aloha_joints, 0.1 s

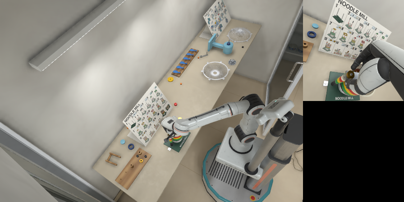R joints -43 -2 101 -60 83 55, 509 264 199, -1 0 -100, 90 -44 -1, 18, tips 21 39 177, 22 95 178, 9 61 105, -14 58 91, -31 58 82. Torso joints 408. Base. Camera 88 814 1527, 41 -44 -80, -85 -50 -16
[-0.756, -0.027, 1.769, -1.054, 1.445, 0.961, 0.13, 0.021, 0.039, 0.177, 0.022, 0.095, 0.178, 0.009, 0.061, 0.105, -0.014, 0.058, 0.091, -0.031, 0.058, 0.082, 0.408, 0.000, 0.000, 0.000]

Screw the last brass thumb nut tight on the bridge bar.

[-0.749, -0.041, 1.783, -1.033, 1.408, 0.932, 0.13, 0.021, 0.039, 0.177, 0.022, 0.095, 0.178, 0.009, 0.062, 0.104, -0.014, 0.058, 0.092, -0.030, 0.057, 0.083, 0.408, 0.000, 0.000, 0.000]
